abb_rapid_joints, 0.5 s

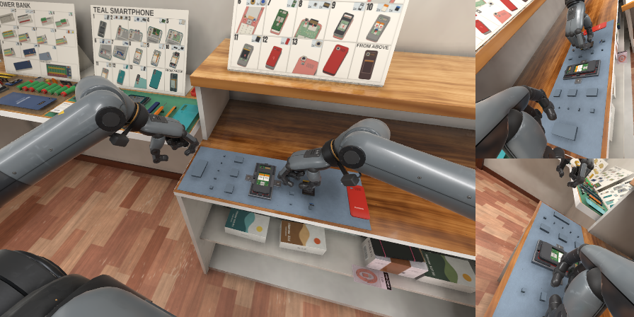R joints 70 51 -71 109 93 -52 -15, 517 21 37, -3 -2 -100, 12 99 -2, 3, tips 17 33 107, 25 60 109, 6 44 75, -13 40 67. L joints -22 71 29 136 86 -70 -6, 431 340 108, 0 0 -100, -81 59 0, 25, tips 17 -18 108, 27 -75 109, 6 -44 75, -13 -40 67. Torso joints 531. Base. Camera 125 32 506, 65 27 -71, 39 -92 0
T_ROB_R: MoveAbsJ [70.3,51.1,-71.0,109.0,92.7,-51.6,-15.1], vmax, fine, tool0;
T_ROB_R: g_MoveTo 2.6;
T_ROB_R: Set_thumb [17.4,33.0,106.8];
T_ROB_R: Set_index [25.2,60.3,108.5];
T_ROB_R: Set_middle [5.6,43.8,74.6];
T_ROB_R: Set_ring [-13.1,40.1,66.6];
T_ROB_L: MoveAbsJ [-21.9,70.7,28.7,135.5,86.4,-70.1,-6.1], vmax, fine, tool0;
T_ROB_L: g_MoveTo 24.6;
T_ROB_L: Set_thumb [17.0,-18.1,107.7];
T_ROB_L: Set_index [26.5,-74.6,109.3];
T_ROB_L: Set_middle [5.6,-43.7,74.8];
T_ROB_L: Set_ring [-13.1,-40.1,66.7];
Set_torso [530.6];
Set_base [0.0,0.0,0.0];

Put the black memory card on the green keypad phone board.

T_ROB_R: MoveAbsJ [66.2,52.9,-67.4,102.1,108.5,-61.7,-24.7], vmax, fine, tool0;
T_ROB_R: g_MoveTo 3.3;
T_ROB_R: Set_thumb [17.5,32.0,107.0];
T_ROB_R: Set_index [25.4,60.2,108.6];
T_ROB_R: Set_middle [5.6,43.8,74.2];
T_ROB_R: Set_ring [-13.2,40.4,66.7];
T_ROB_L: Set_thumb [17.0,-18.0,107.6];
T_ROB_L: Set_index [26.2,-74.7,109.3];
T_ROB_L: Set_middle [5.6,-43.8,74.4];
T_ROB_L: Set_ring [-13.3,-40.0,66.2];
